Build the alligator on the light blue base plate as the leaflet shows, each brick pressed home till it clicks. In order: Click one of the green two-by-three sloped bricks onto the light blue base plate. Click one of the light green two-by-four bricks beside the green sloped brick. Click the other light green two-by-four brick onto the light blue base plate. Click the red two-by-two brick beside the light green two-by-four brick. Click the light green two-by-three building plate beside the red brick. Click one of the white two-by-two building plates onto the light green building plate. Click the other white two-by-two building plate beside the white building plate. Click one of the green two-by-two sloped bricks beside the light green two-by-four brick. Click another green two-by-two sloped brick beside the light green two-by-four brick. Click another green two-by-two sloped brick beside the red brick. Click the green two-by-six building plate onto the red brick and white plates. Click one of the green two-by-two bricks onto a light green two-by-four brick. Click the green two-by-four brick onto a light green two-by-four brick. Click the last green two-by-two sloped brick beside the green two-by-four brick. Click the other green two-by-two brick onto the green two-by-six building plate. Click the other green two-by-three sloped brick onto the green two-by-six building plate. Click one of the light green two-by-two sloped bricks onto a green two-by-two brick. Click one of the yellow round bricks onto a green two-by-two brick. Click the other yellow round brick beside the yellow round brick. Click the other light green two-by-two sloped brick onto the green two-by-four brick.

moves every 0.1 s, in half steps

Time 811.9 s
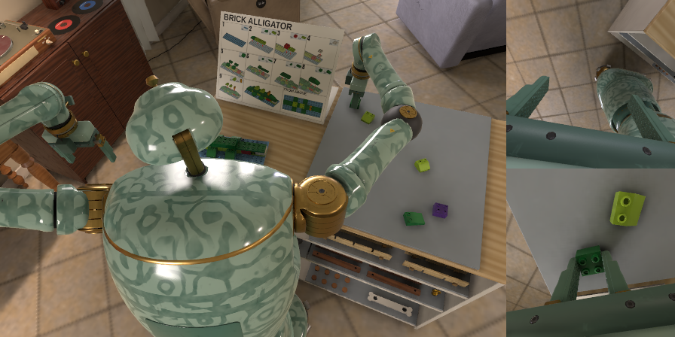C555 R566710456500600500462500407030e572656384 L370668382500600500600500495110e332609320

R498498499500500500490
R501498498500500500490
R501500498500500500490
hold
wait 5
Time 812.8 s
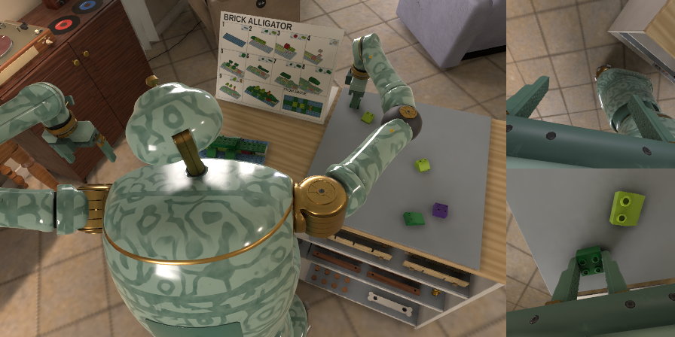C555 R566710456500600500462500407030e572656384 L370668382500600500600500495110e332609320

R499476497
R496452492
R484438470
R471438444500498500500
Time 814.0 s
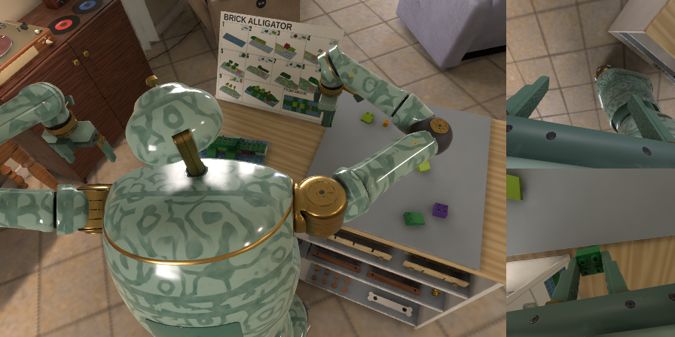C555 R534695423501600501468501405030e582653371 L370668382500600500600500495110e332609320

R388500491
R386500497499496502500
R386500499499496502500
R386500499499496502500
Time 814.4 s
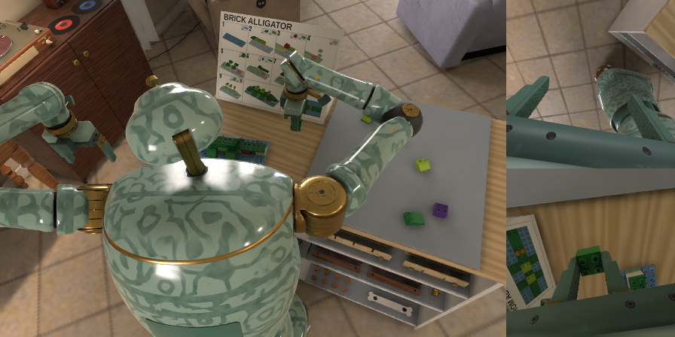C555 R509695422501600500471501404030e570654386 L370668382500600500600500495110e332609320

R389500496502496501500
R389500489502496501500
R394502481501496503500
R402506476499496502500
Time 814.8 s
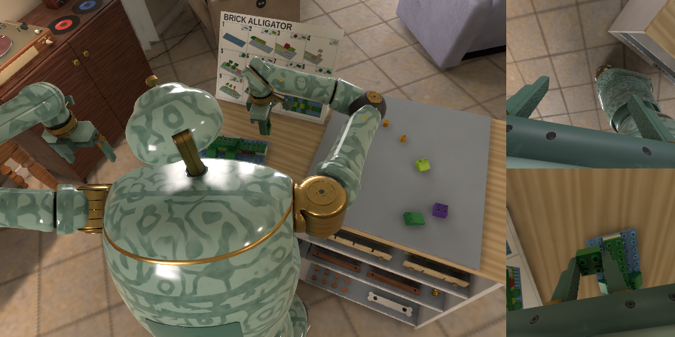C555 R486695420501600501473501404030e552655398 L370668382500600500600500495110e332609320

R418512475500496500500
R434518476
R460522484501498503500
R480524494
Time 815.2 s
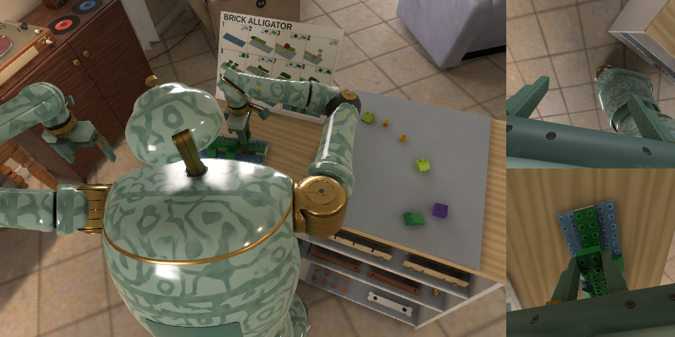C555 R471699416501600501475501403030e540658403 L370668382500600500600500495110e332609320

R494516498
R498504499
hold
hold
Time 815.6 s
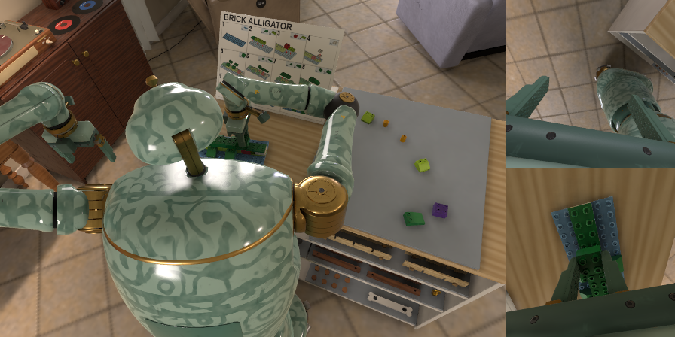C555 R470701415500600501476501403030e540660403 L370668382501600500600499495110e332609320

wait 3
R503498499
hold
hold
R500500500
hold
R494504498
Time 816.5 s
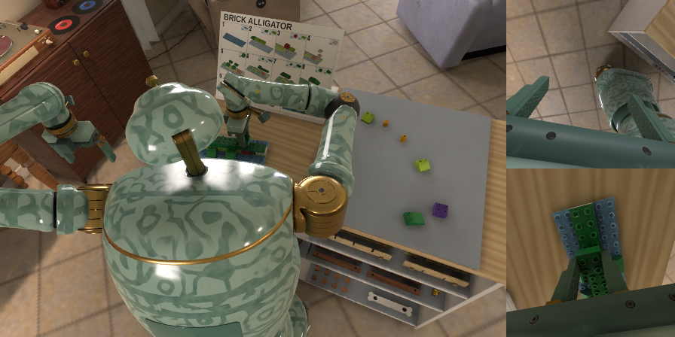C555 R471701416500600501476501403030e540660403 L370668382501600500600499495110e332609320

R484510499
R480514501
R488510499
R498504499
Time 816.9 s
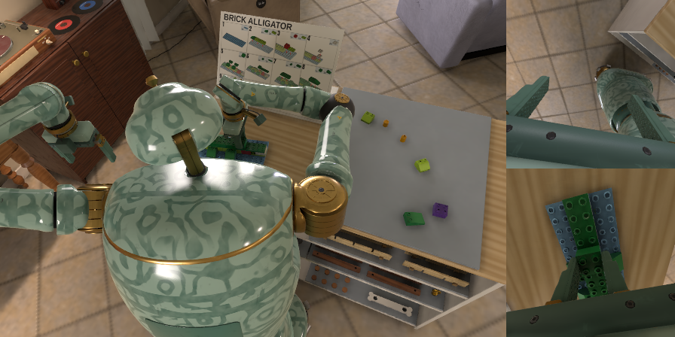C555 R468704416501600501476501403030e537662404 L370668382501600500600499495110e332609320

R502502501
hold
R500504500
R501510498
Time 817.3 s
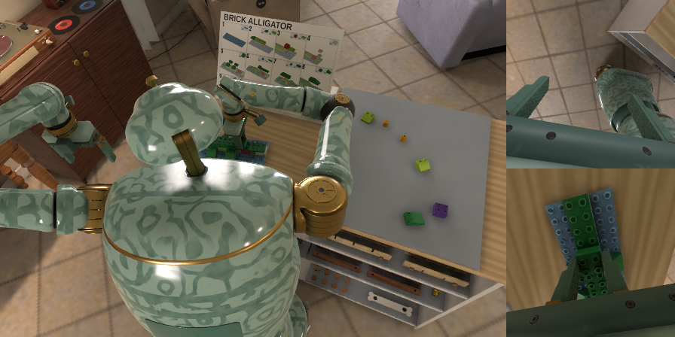C555 R468704416500600501476501403030e537662404 L370668382500600500600500495110e332609320

R501518498
R501520498
hold
R501516498
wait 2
R501510498
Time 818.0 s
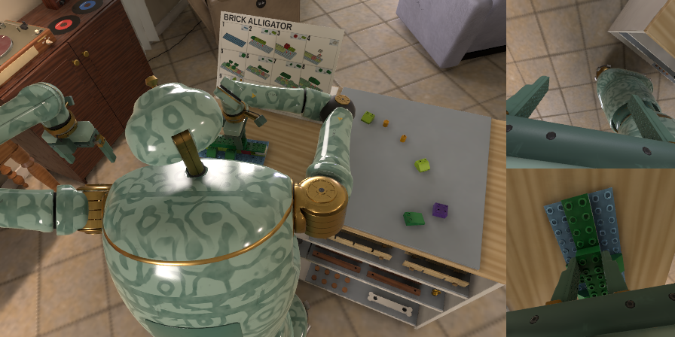C555 R468705416500600501476501403030e538662403 L370668382501600500600499495110e332609320

R501504498498500499510
hold
R501502498501500498500
hold
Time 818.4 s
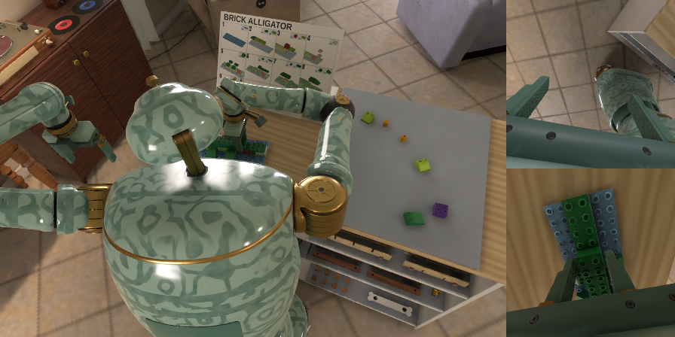C555 R468705416501600500476501403040e537663403 L370668382500600500600500495110e332610320

R498498499
hold
hold
hold
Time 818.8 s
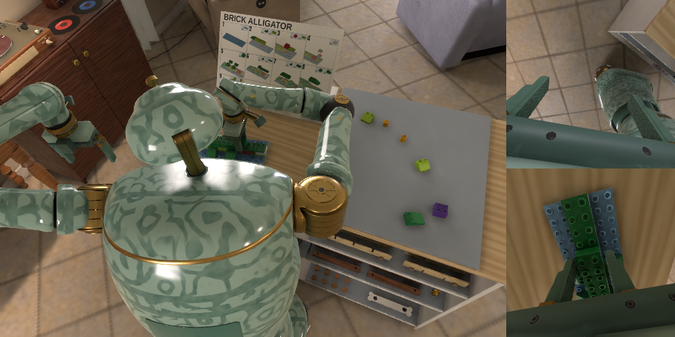C555 R468705416501600501476501403040e537662404 L370668382500600500600500495110e332609320

R501476498
R509456494
R536454479500498500500
R568466464500496500500
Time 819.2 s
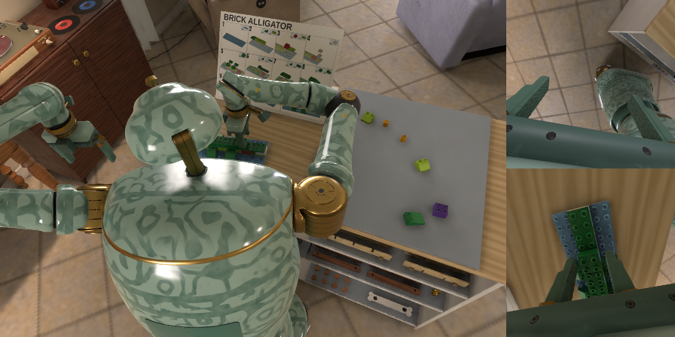C555 R473697413501600501477501403040e540658403 L370668382501600500600499495110e332609320

R590480457500494500500
R600490457500494500500
R605496460498494499500
R607500464498494499504
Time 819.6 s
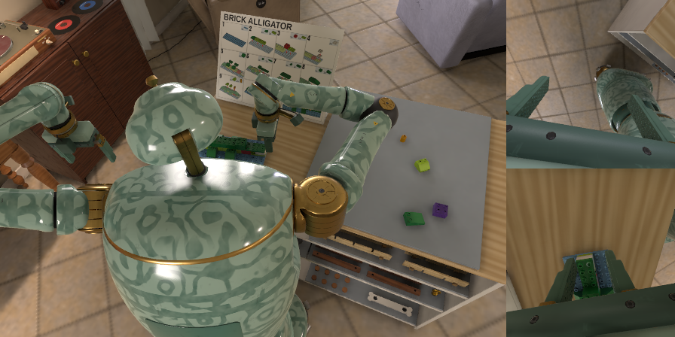C555 R495695404500600501481501402040e561657393 L370668382501600500600499495110e332610320

R607502472498494499500
R610500478
R612500482498496499500
R612500485498494499500
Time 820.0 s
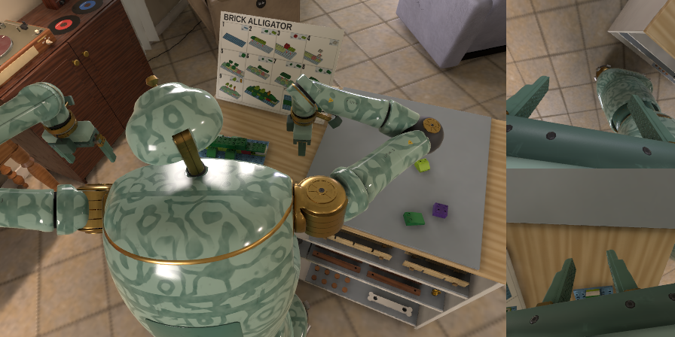C555 R518695400500600501485501401044e581656374 L370668382501600500600499495110e332610320

R613500488499494497500
R611500487499494497500
R612500482499494497500
R610500478499494497500
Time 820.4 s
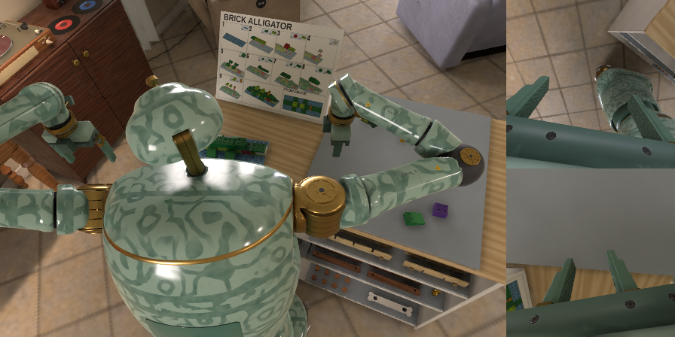C555 R542695396500600501489501401044e592653349 L370668382501600500600499495110e332610320

R606500469
R604498458500496500500
R599498444500494500500
R588500432499494497500e493486383
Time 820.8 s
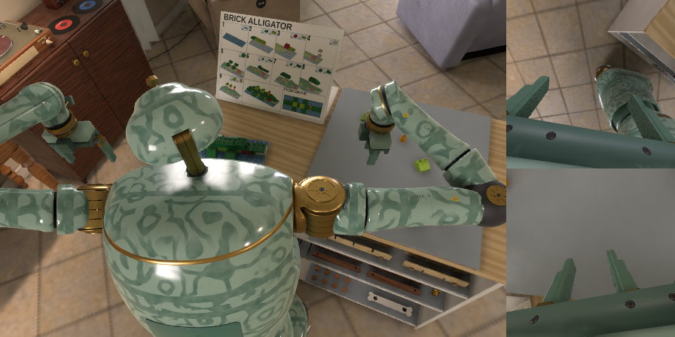C555 R564695386500600501493501400044e595649324 L370668382501600500600499495110e332610320

R577500420499494497500e481486383
R567500413e471488383
R559502404498496499500e460486385
R549504400498494499500e450490386
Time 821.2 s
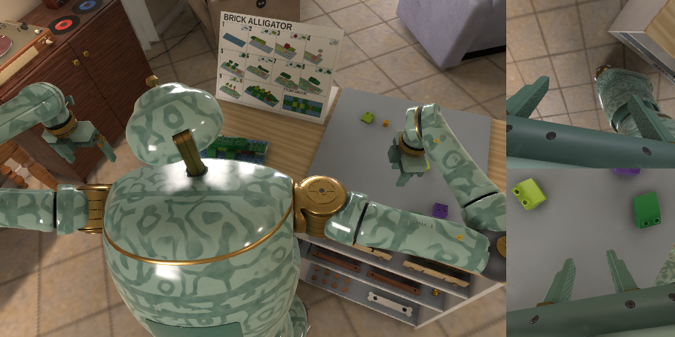C555 R577696367500600501497501400044e589646298 L370668382501600500600499495110e332609320

R541508402498494499500
R536512408498496499500
R529520423498496499500
R522526440
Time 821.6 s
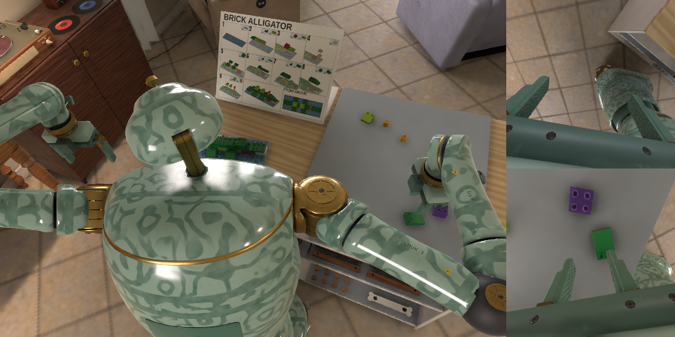C555 R584699349500600501501501400044e576644278 L370668382501600500600499495110e332609320

R513530463498498499500
R504528483e491512489
R501516496
hold
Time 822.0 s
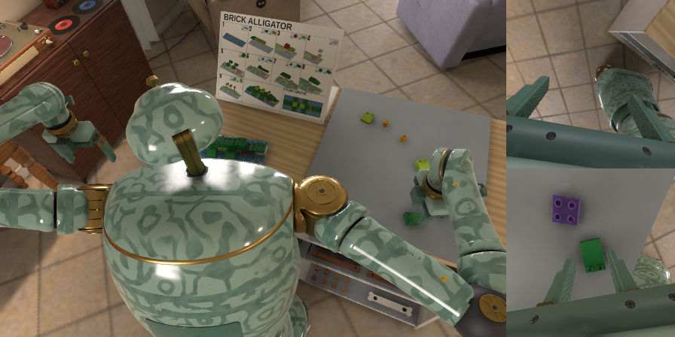C555 R586704345500600500502500400044e573646274 L370668382501600500600499495110e332610320

R501500498
hold
R498502499
R494508498
R492514497500502500500
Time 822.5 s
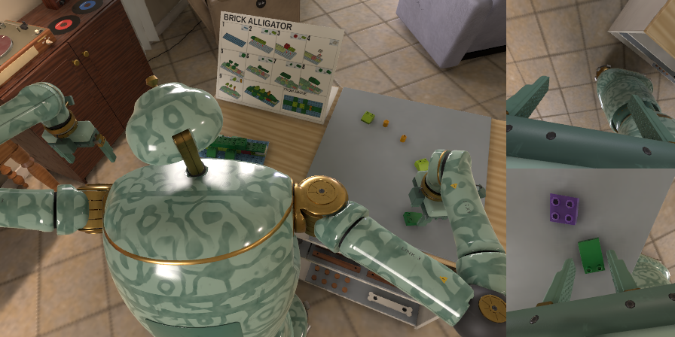C555 R585705345500600500501500400044e573646274 L370668382500600500600500495110e332609320

R495518497
R498520499
R500518500
R500514500
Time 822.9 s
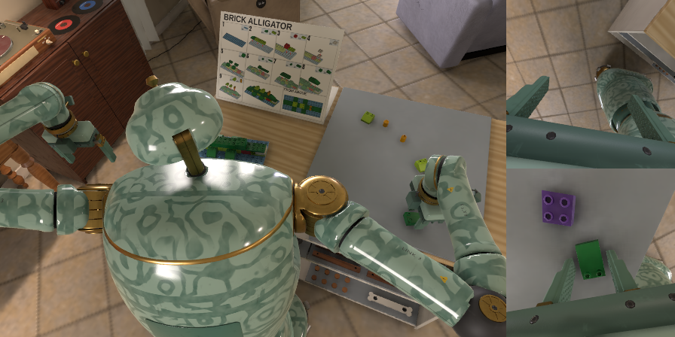C555 R584710345500600500501500400044e573647274 L370668382500600500600500495110e332609320

R500508500
hold
hold
R501498498500500500460
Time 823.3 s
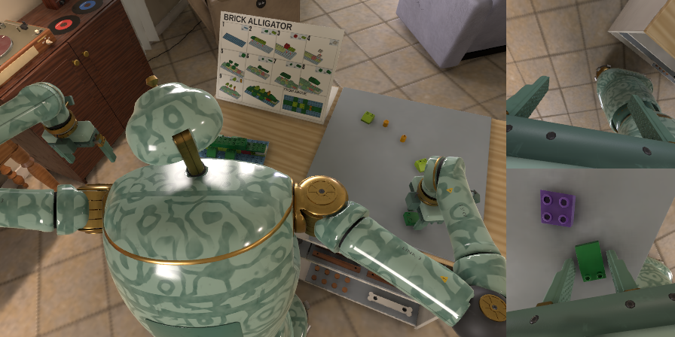C555 R584710345500600500501500400043e573647274 L370668382500600500600500495110e332609320

R501498498500500500460
R498500499500500500470
R498500499
hold
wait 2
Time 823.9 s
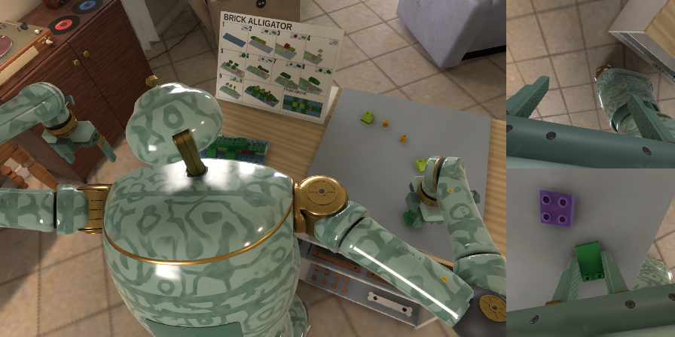C555 R584710345500600500501500400030e573647274 L370668382500600500600500495110e332609320

hold
R500476500
R498452503
R492438519500502500500e513490513
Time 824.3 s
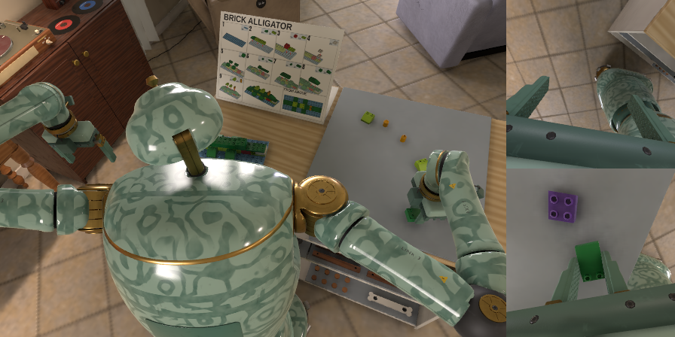C555 R584703345500600500500500400030e572645274 L370668382500600500600500495110e332609320

R486436541
R475448568502504501500
R467466587502506501500
R461482595500506500500
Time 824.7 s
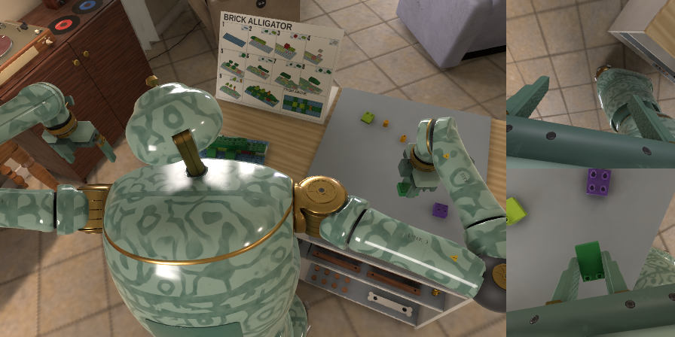C555 R579694361501600500497500400030e582644286 L370668382500600500600500495110e332609320

R455490598500504500500e560516614
R448496593502504501500
R442498588502506501500
R431498579502506501500
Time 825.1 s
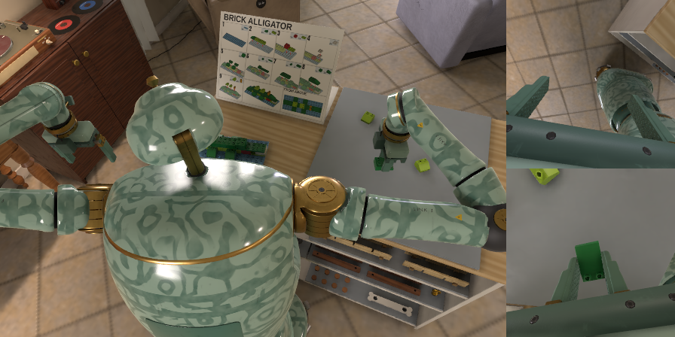C555 R567693381501600500493500400030e593647312 L370668382500600500600500495110e332610320

R422500570502504501500
R415500560502504501500
R409498551502506501500
R404498541499506502500
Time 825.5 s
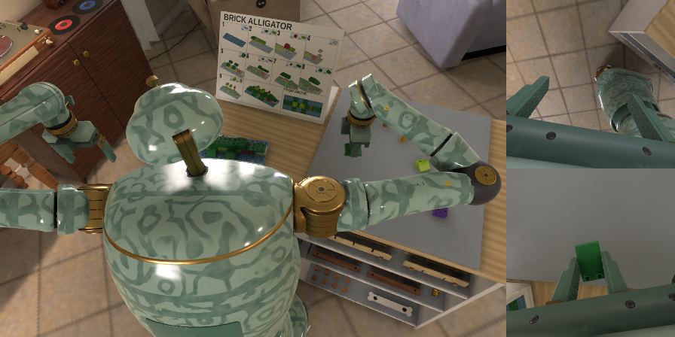C555 R548693394501600500489500401030e595651337 L370668382500600500600500495110e332610320

R400500533499504502500e477510611
R397500526502504501500
R396498521502504501500
R394500520501506503500
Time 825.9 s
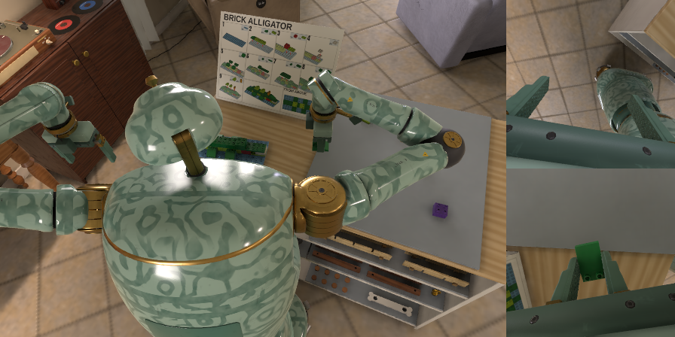C555 R526693400501600500485500401030e587654362 L370668382500600500600500495110e332609320

R396500521499506502500
R398500522499504502500
R398500522501504503500
R397500526502506501500
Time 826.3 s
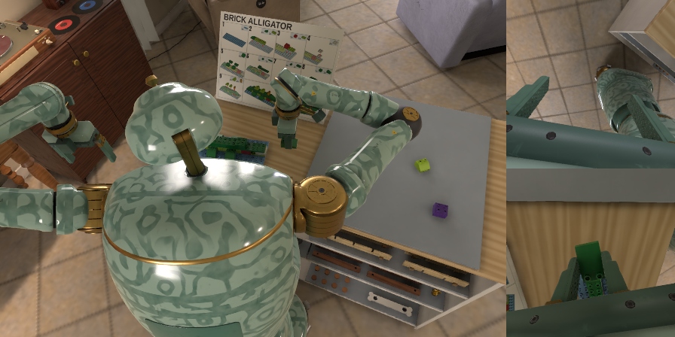C555 R503693405501600500481500402030e572656384 L370668382500600500600500495110e332609320

R400500528
R406504530501504503500
R415512531501504503500
R434522525502504501500
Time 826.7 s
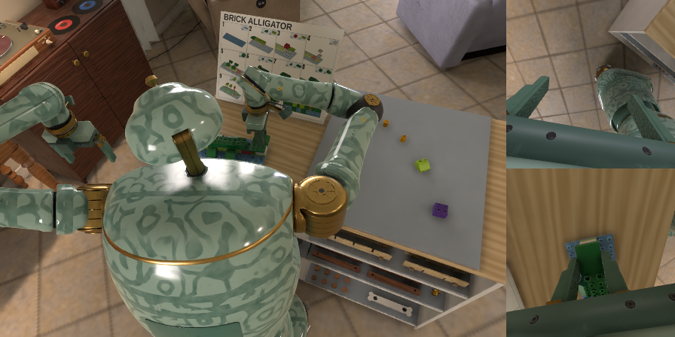C555 R483695411501600499478500402030e553657398 L370668382500600500600500495110e332609320

R453530519
R479532510
R497530505
R502516501
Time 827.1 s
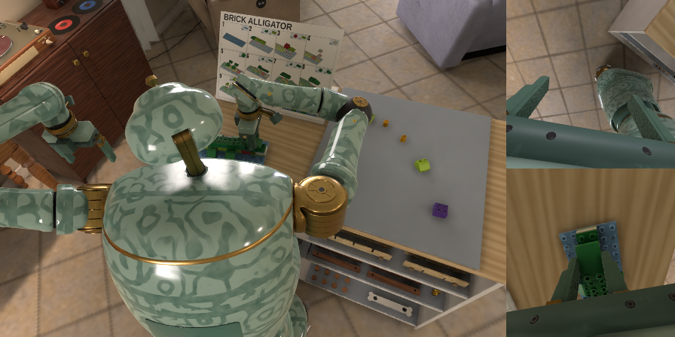C555 R479702413501600500477500403030e547662400 L370668382500600500600500495110e332609320

R501504498
hold
hold
R496506499
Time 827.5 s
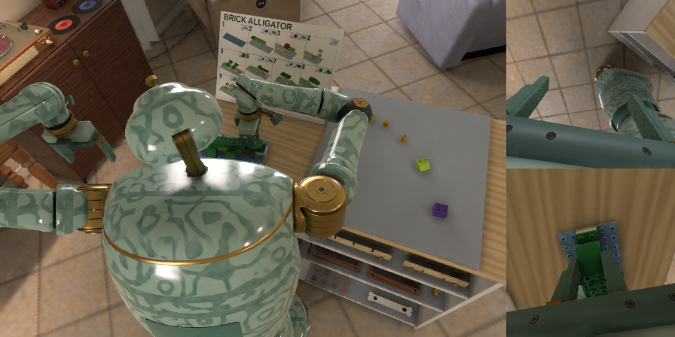C555 R479702413501600500477500403030e548662400 L370668382501600500600499495110e332609320

R490512500
R493510500
R496506499500502500500
R500502500
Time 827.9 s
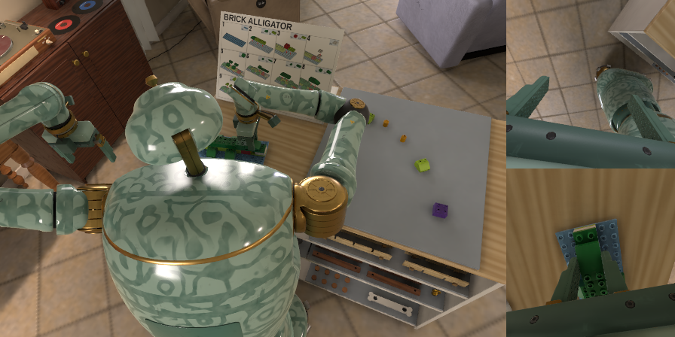C555 R477704413501600500476500403030e546664400 L370668382500600500600500495110e332609320

R500502500
R502504501
R501506498
R501514498
R501522498
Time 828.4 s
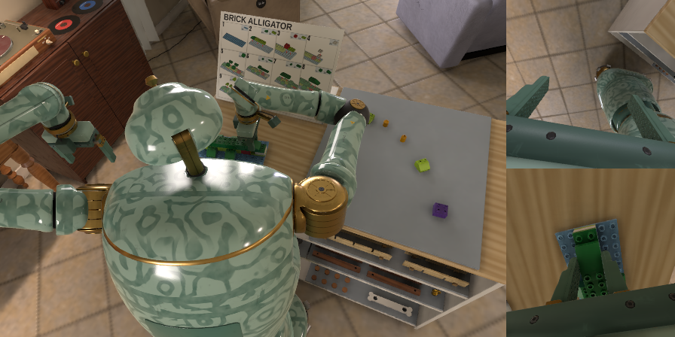C555 R477705413501600501476501403030e546664400 L370668382501600500600499495110e332609320

R501522498
hold
hold
R501510498
R501504498499500502510
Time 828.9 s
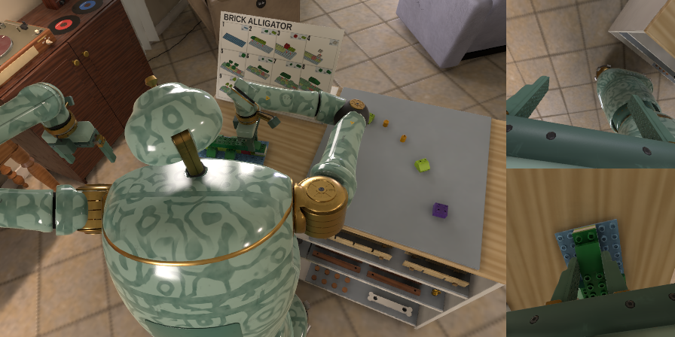C555 R477705413501600500476501403030e546664400 L370668382501600500600499495110e332609320

hold
R501502498
hold
hold
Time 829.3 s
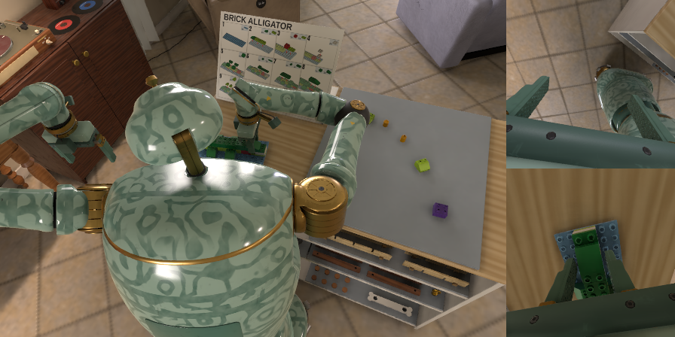C555 R478705413500600500476500403040e547665400 L370668382500600500600500495110e332609320

hold
R501476498
R507454500500496500500
R539454503500486500500
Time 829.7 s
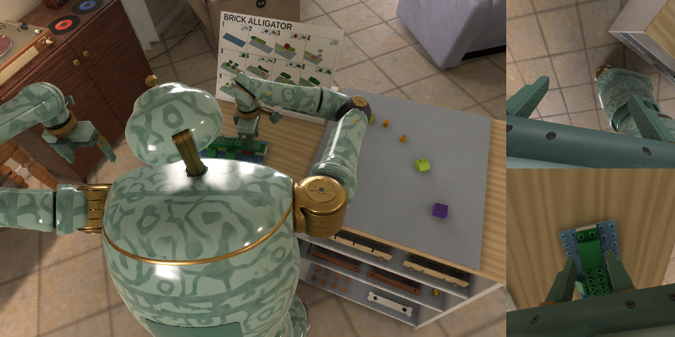C555 R479699413500600500479500402040e547661400 L370668382501600500600499495110e332609320

R573464507500478500500
R598478509501472498500
R606488512501468498500
R607496513498466499500
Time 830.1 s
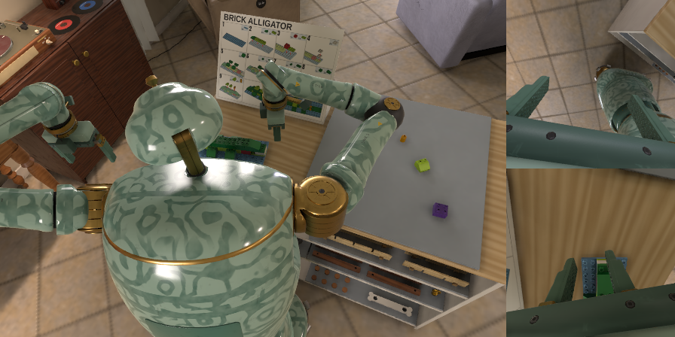C555 R500695416500600500501500400040e563655391 L370668382501600500600499495110e332609320

R610498517498466499504
R608498519501468498500
R607498520501468498500
R607498525501468498500
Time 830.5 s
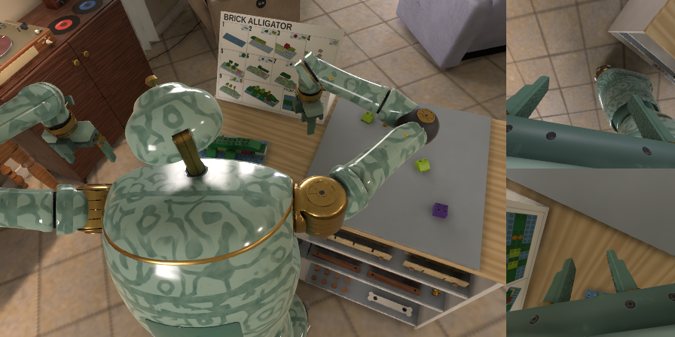C555 R524695420500600500526500403044e578652377 L370668382501600500600499495110e332609320

R606500527501468498500
R605498531501468498500
R605498534501468498500
R603500537501468498500
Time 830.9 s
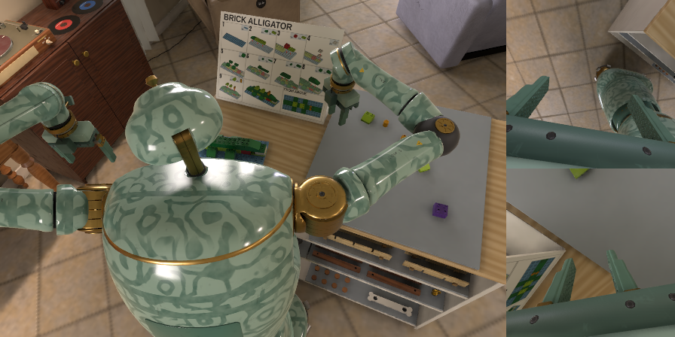C555 R547695427499600500548500412044e585649367 L370668382501600500600499495110e332609320

R600502538501468498500
R595504539501468498500
R589512537499470497500
R573522531501474498500
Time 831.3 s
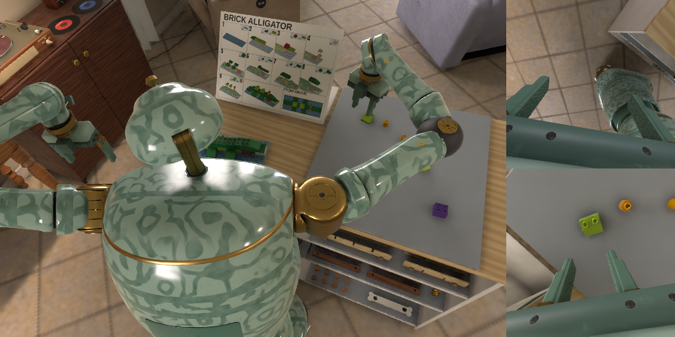C555 R567697435499600499567500426044e586648366 L370668382501600500600499495110e332609320

R553530525501480498500
R530532513501488498500
R512530508
R502516504
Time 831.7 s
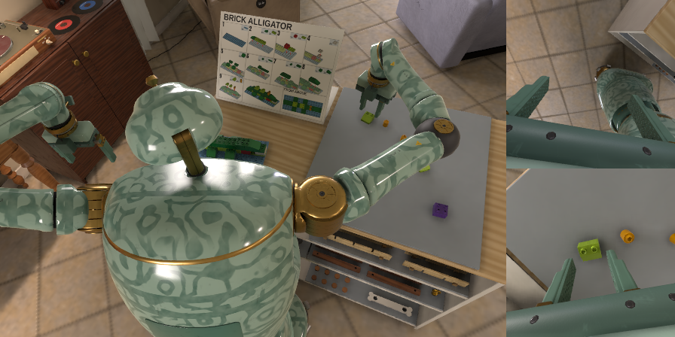C555 R573704438499600500573500431044e585651367 L370668382501600500600499495110e332609320

R500506500501500498500
R498500499
hold
hold
hold
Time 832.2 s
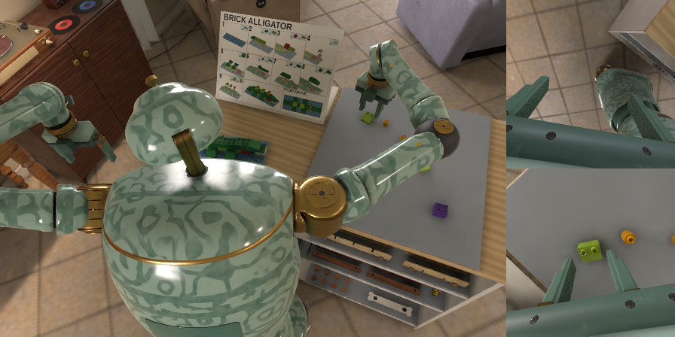C555 R573704438500600500573500431044e585651366 L370668382500600500600500495110e332609320

R500516500
R500532500
R500530500
R500518500500498500500
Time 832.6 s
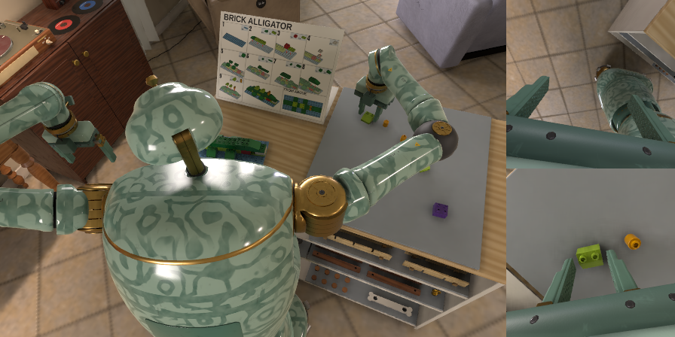C555 R573709438500600500573500431044e585653367 L370668382500600500600500495110e332609320

R498508499
hold
hold
R500498500500500500460
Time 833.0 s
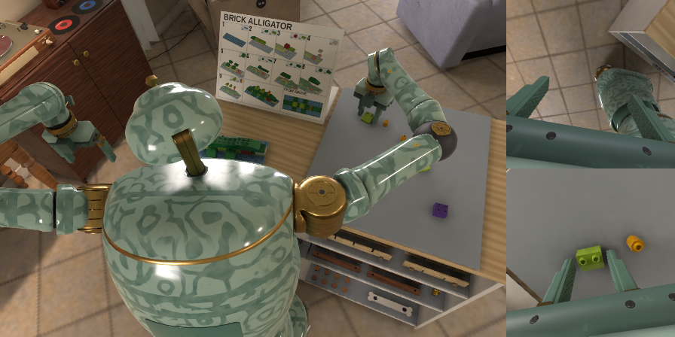C555 R573710438500600500573500432044e585653367 L370668382500600500600500495110e332609320

R500498500500500500460
R500500500500500500469
hold
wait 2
R499476497
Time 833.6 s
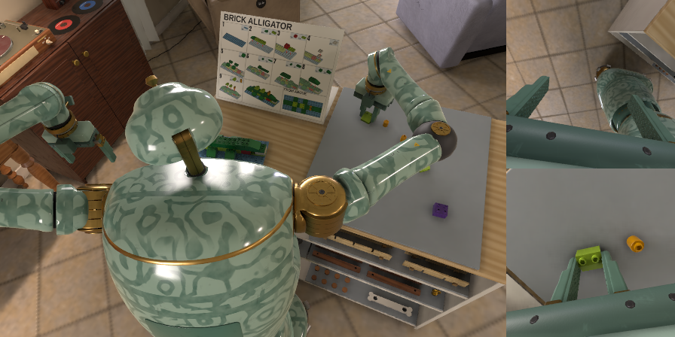C555 R573710438500600500573500432030e585653367 L370668382500600500600500495110e332609320

R497450498500502500500
R481432492500508500500
R459428486500516500500
R431444477500522500500
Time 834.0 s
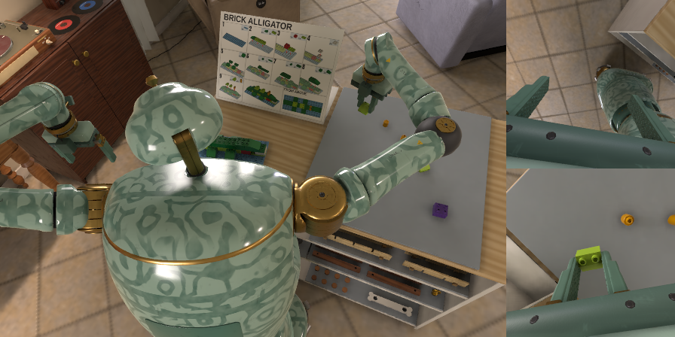C555 R567696436500600501567500426030e585649366 L370668382500600500600500495110e332609320

R408466471500524500500
R399484470499526502500
R394494471499528502500
R394498471499528502500
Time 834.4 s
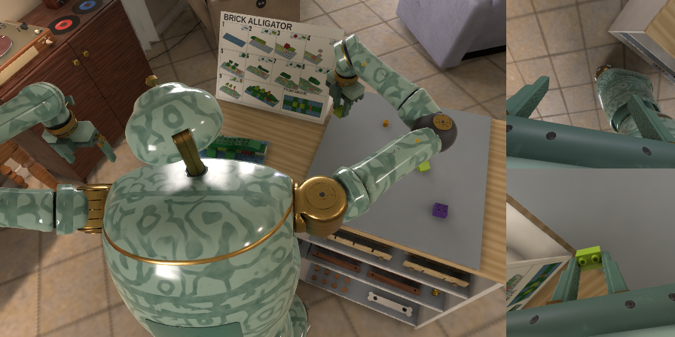C555 R545693430501600501551500414030e584648369 L370668382500600500600500495110e332609320

R394500471499526502500e478502536
R392500474499526502500
R391502476499526502500
R391502478499528502500
